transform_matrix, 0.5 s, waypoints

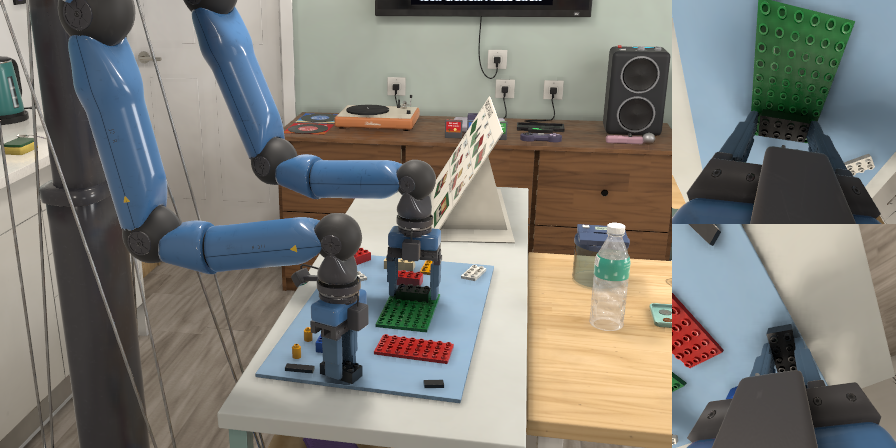R 460 -220 26, 1 0 -100, -31 -95 0, 31. L 524 91 32, 0 -1 -100, -100 -1 0, 72. Base. Camera 783 -1384 700, -25 91 -33, 96 26 -2
right matrix: 0.949 -0.314 0.007 0.460 -0.314 -0.949 -0.002 -0.220 0.007 0.000 -1.000 0.026; gripper: 0.031
left matrix: 0.006 -1.000 0.001 0.524 -1.000 -0.006 -0.006 0.091 0.006 -0.001 -1.000 0.032; gripper: 0.072
base: 0.000 0.000 0.000

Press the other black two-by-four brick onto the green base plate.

right matrix: 0.949 -0.314 0.000 0.468 -0.314 -0.949 0.001 -0.194 -0.001 -0.001 -1.000 0.058; gripper: 0.020
left matrix: 0.006 -1.000 0.000 0.531 -1.000 -0.006 0.003 0.102 -0.003 0.000 -1.000 0.061
